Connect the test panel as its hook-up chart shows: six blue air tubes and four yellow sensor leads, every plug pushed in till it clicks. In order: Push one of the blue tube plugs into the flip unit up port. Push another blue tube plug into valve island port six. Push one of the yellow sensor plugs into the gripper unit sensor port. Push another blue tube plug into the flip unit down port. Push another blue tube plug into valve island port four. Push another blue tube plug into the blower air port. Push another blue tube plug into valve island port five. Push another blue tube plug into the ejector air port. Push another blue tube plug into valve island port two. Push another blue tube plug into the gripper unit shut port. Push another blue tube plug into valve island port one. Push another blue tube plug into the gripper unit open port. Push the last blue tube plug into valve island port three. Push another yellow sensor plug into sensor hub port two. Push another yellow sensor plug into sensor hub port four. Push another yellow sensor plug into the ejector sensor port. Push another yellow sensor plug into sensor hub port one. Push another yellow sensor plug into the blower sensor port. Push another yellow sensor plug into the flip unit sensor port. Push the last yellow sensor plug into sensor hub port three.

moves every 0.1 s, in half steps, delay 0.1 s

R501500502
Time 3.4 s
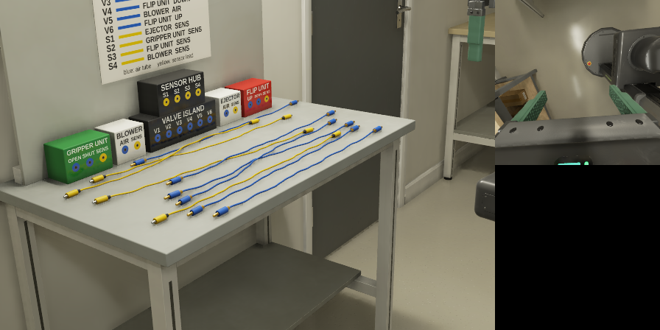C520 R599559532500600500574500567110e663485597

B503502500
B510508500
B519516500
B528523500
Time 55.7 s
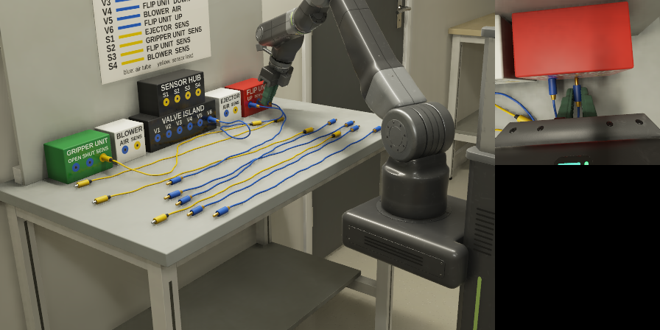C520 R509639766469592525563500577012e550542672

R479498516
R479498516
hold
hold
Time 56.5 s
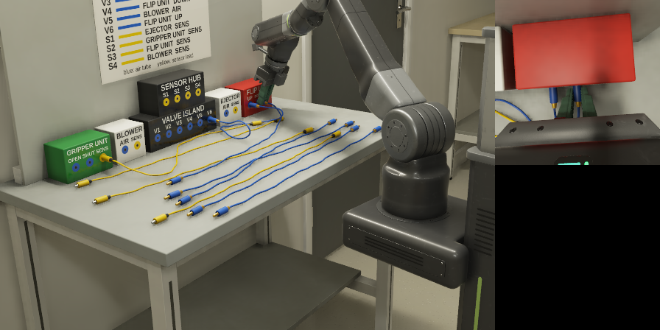C520 R507639768469592524563500577012e549544674

hold
hold
R502498496500500500514
hold
hold
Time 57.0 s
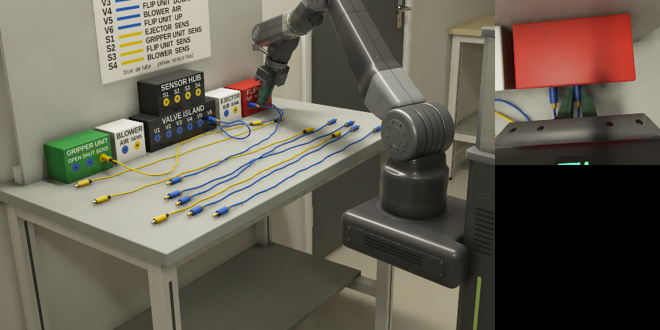C520 R507639768469592525563500577012e549543673

hold
R505488493
R510472485
R513454465
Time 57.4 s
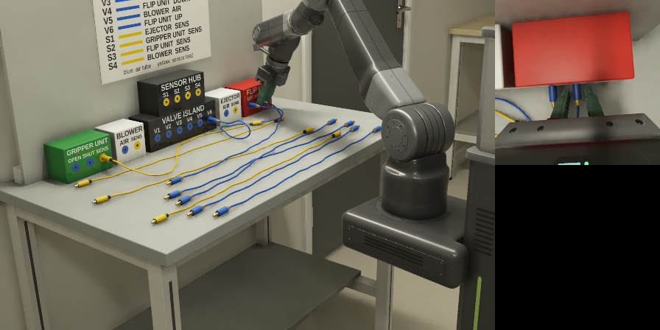C520 R508639768470592525563500577026e549543673

R510442444500496500500
R500444422500490500500
R484458408500482500500
R472474401500476500500
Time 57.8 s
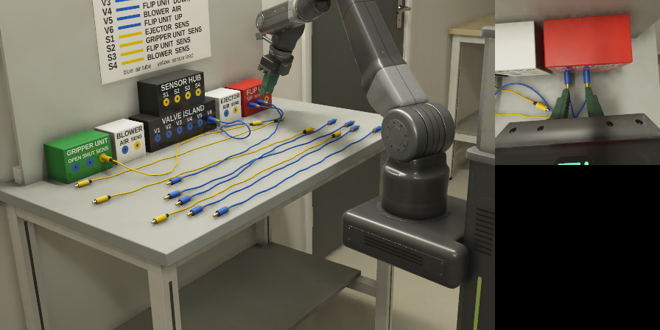C520 R509628757468592524561500580026e553532663

R463486402500470500500
R458492402499468498500
R455496401499466498500
R455498401498466501500
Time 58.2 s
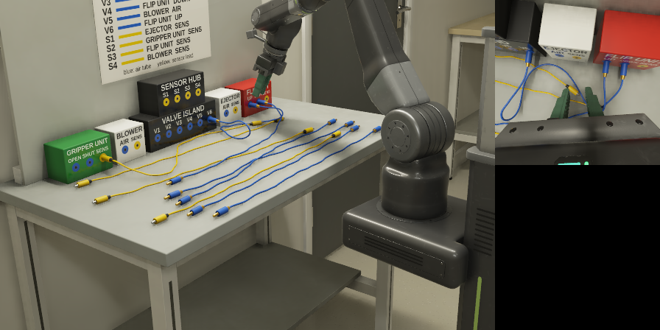C520 R502624736465592518543499590026e553524651

R456500403498466501500
R456500403498466501500
R455498401500466500500
R455498401500466500500
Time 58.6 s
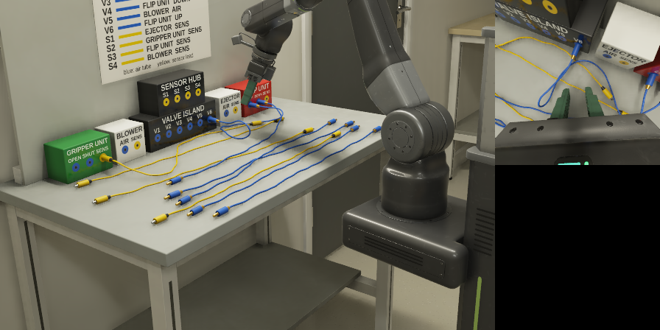C520 R492624715461592508519500598026e552520642

R456498403498468501500
R456498403498468501500
R456498403500466500500
R456498403500466500500
